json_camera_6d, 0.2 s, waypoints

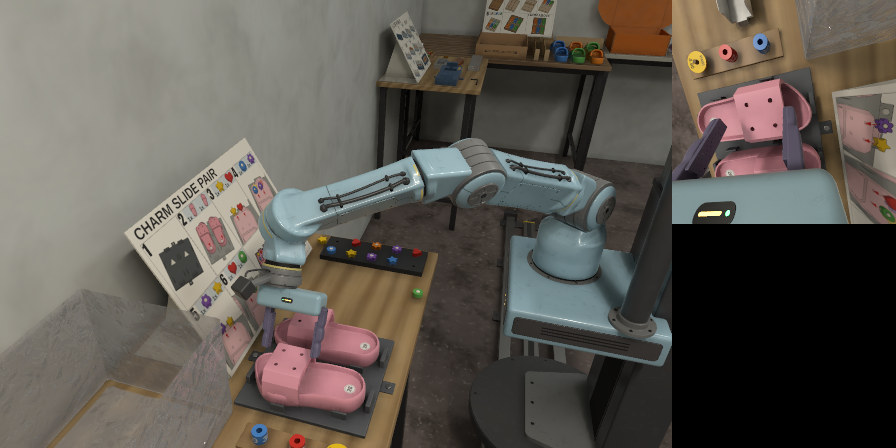R -104 184 828, -16 99 -2, -95 -14 28, 70. Base. Camera 673, 0 -86 -50
{"arm": {"position": [-0.104, 0.184, 0.828], "rotation": [-0.269, -0.062, -0.961, -0.950, -0.144, 0.276], "gripper": 0.070}, "base": [0.000, 0.000, 0.000]}

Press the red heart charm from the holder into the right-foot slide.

{"arm": {"position": [-0.104, 0.181, 0.828], "rotation": [-0.270, -0.061, -0.961, -0.950, -0.144, 0.276], "gripper": 0.070}, "base": [0.000, 0.000, 0.000]}
